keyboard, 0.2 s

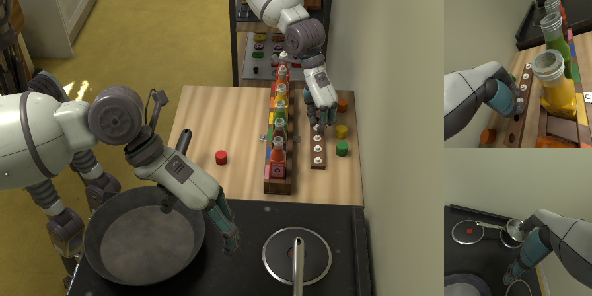R -84 760 570, 0 100 0, 83 0 -55, 119, tips 21 -14 152, 30 130 154, 6 130 155. L 217 1047 1124, 0 100 0, -47 0 88, 6, tips 21 -39 153, 24 -76 155, 8 -54 93. Base. Camera 1084, -4 71 70, 100 5 0

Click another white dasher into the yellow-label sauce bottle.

L> d1 f4 w1 x6 thumb 0 -2 0 index 1 4 0
